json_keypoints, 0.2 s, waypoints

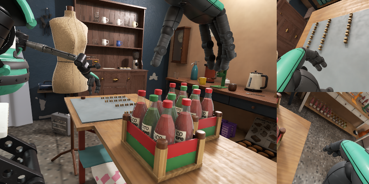R 354 -423 359, 0 1 -100, 94 -35 -1, 96, tips 15 -12 123, 21 106 124, 4 106 125, -13 107 122, -28 104 102. L 495 402 123, 0 -1 -100, -83 -56 1, 46, tips 15 -16 124, 24 -77 125, 6 -77 125, -10 -41 66, -21 -39 59. Base. Camera 93 -646 368, 57 80 -21, 82 -57 6
{"right": {"points": [355.0, -424.4, 479.2, 300.2, -402.8, 359.7, 408.8, -443.7, 358.8], "thumb": [15.0, -12.0, 123.1], "index": [21.1, 105.7, 124.2], "middle": [4.0, 106.2, 125.3], "ring": [-12.5, 106.7, 121.6], "little": [-28.1, 104.4, 102.2]}, "left": {"points": [495.4, 402.7, 242.7, 467.5, 383.4, 122.9, 522.2, 420.1, 122.4], "thumb": [14.5, -16.4, 124.2], "index": [23.7, -77.4, 125.1], "middle": [6.3, -77.1, 125.1], "ring": [-9.7, -40.5, 66.4], "little": [-21.4, -38.9, 59.4]}, "base": [0.0, 0.0, 0.000]}

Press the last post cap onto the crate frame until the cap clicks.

{"right": {"points": [353.9, -424.8, 479.9, 300.3, -403.4, 359.7, 408.8, -444.3, 360.0], "thumb": [14.9, -11.9, 123.1], "index": [21.1, 105.6, 124.3], "middle": [3.9, 106.2, 125.3], "ring": [-12.6, 106.7, 121.6]}, "left": {"points": [509.1, 549.7, 227.9, 483.3, 529.6, 107.8, 535.9, 569.4, 108.0], "thumb": [14.6, -16.5, 124.2], "index": [23.7, -77.1, 125.1], "middle": [6.3, -77.2, 125.1], "ring": [-9.7, -40.6, 66.6], "little": [-21.2, -38.9, 59.5]}, "base": [-0.2, 0.2, 0.001]}
